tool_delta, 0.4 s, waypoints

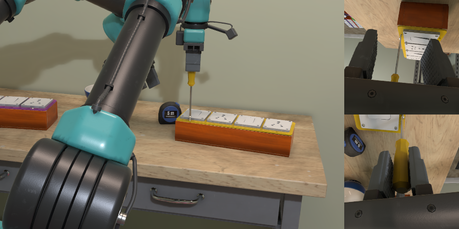R 66 285 1320, 0 100 0, -5 0 -100, 21. L -61 358 1385, 43 85 -31, 53 4 85, 57. Camera 506, 1 31 95, 100 -3 0

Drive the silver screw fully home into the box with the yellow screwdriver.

R500503501500500500479 L500500500
